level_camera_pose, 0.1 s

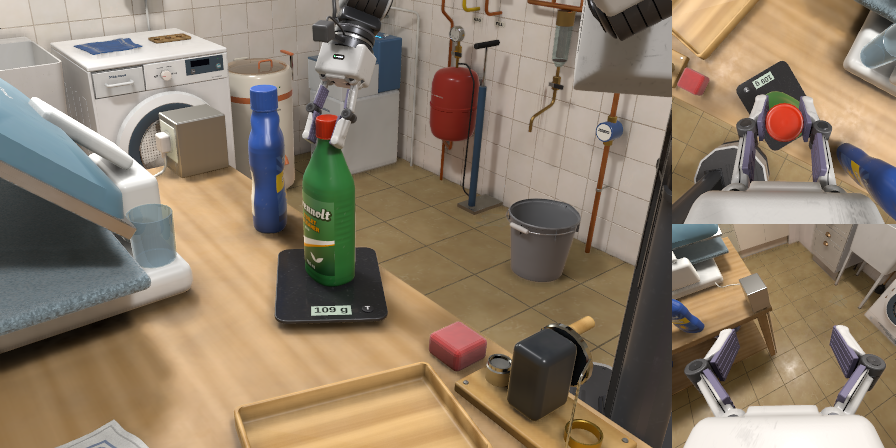R 90 141 1668, -88 46 -11, -13 -2 99, 96. L -18 328 941, -28 82 -49, -87 0 50, 34. Camera 589, 0 45 89, 100 0 0
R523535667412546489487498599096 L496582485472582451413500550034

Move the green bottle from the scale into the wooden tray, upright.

L495582485472582451413500550029
